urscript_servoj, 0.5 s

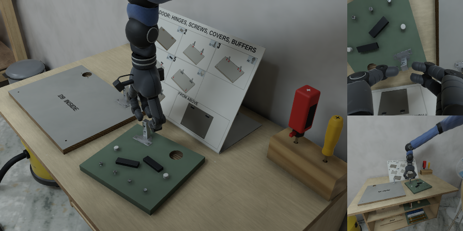R joints 92 44 -120 113 -63 -10 109, 647 -253 67, 0 0 -100, 68 74 0, 26, tips 0 -25 159, 15 24 160, -15 23 160. Torso joints 874. Base. Camera -70 -589 662, 76 28 -59, 33 -94 -1
servoj([1.6039, 0.7611, -2.0912, 1.9670, -1.1015, -0.1722, 1.9047])
rq_move(211)
set_thumb([0.000, -0.025, 0.159])
set_index([0.015, 0.024, 0.160])
set_middle([-0.015, 0.023, 0.160])
set_torso([0.874])
set_base([0.000, 0.000, 0.0000])

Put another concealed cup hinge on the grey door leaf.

servoj([1.5838, 0.7570, -2.0997, 1.9521, -1.0804, -0.1890, 1.8927])
rq_move(212)
set_torso([0.875])
set_base([0.000, 0.000, -0.0002])
